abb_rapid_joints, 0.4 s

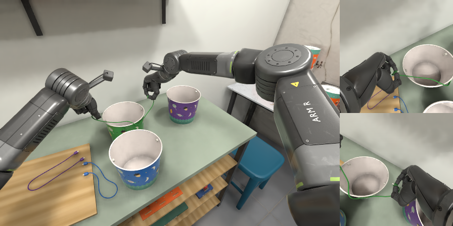R joints 111 33 -122 65 117 -38 16, 671 -196 191, -1 22 -97, 98 21 4, 0, tips 19 36 106, 19 55 108, 7 45 62, -10 43 56, -22 42 51. L joints 75 10 -55 77 33 -88 66, 630 17 190, 7 -20 -98, -97 -23 -3, 0, tips 18 -36 105, 19 -56 107, 6 -45 63, -10 -42 56, -22 -42 51. Torso joints 303. Base. Camera 92 -37 567, 72 -32 -61, -40 -92 1
T_ROB_R: MoveAbsJ [111.3,32.5,-122.1,64.8,116.6,-37.5,15.9], vmax, fine, tool0;
T_ROB_R: g_MoveTo 0.0;
T_ROB_R: Set_thumb [18.9,35.7,106.2];
T_ROB_R: Set_index [18.6,55.5,108.3];
T_ROB_R: Set_middle [6.7,45.3,62.4];
T_ROB_R: Set_ring [-10.5,42.5,55.6];
T_ROB_R: Set_little [-22.2,41.8,50.6];
T_ROB_L: MoveAbsJ [74.6,10.2,-55.1,76.5,32.5,-88.3,65.5], vmax, fine, tool0;
T_ROB_L: g_MoveTo 0.0;
T_ROB_L: Set_thumb [18.4,-36.0,105.3];
T_ROB_L: Set_index [19.2,-56.2,107.3];
T_ROB_L: Set_middle [6.3,-45.2,63.0];
T_ROB_L: Set_ring [-10.0,-42.1,56.1];
T_ROB_L: Set_little [-21.9,-41.9,50.7];
Set_torso [302.9];
Set_base [0.0,0.0,0.0];

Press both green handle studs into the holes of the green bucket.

T_ROB_R: MoveAbsJ [104.0,29.2,-119.2,57.0,117.4,-37.5,11.6], vmax, fine, tool0;
T_ROB_R: Set_thumb [20.3,52.8,95.7];
T_ROB_R: Set_index [22.6,38.8,96.9];
T_ROB_R: Set_ring [-10.7,42.8,55.4];
T_ROB_R: Set_little [-21.6,41.9,51.3];
T_ROB_L: MoveAbsJ [71.6,9.3,-55.7,70.8,31.4,-82.6,63.8], vmax, fine, tool0;
T_ROB_L: Set_thumb [20.0,-51.2,96.6];
T_ROB_L: Set_index [21.7,-41.3,97.2];
T_ROB_L: Set_middle [6.3,-44.4,62.6];
T_ROB_L: Set_ring [-10.4,-41.6,56.8];
T_ROB_L: Set_little [-21.5,-41.9,50.5];
